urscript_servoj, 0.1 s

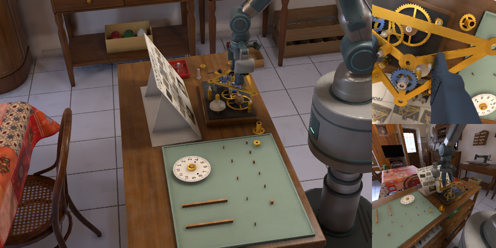R joints 3 16 123 1 41 -11, 457 -19 187, 0 1 -100, -13 99 1, 73. Torso joints 165. Base. Camera 555 1607 1242, 5 -79 -61, -100 -3 -5
servoj([0.0512, 0.2720, 2.1461, 0.0195, 0.7226, -0.1927])
rq_move(48)
set_torso([0.165])
set_base([0.000, 0.000, 0.0000])

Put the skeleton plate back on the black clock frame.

servoj([0.1613, 0.2692, 2.1082, -0.0016, 0.7617, -0.2869])
rq_move(75)
set_base([0.000, 0.000, 0.0001])
